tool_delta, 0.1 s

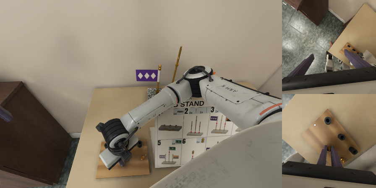R -71 576 159, 0 100 0, 73 0 69, 15. L -351 232 106, 0 100 1, 66 -1 75, 128. Base. Head -28 46. Camera 603, 0 72 69, 100 0 0

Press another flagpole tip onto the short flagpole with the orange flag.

R502502471500500500485 L500500500 B500500500 E500500
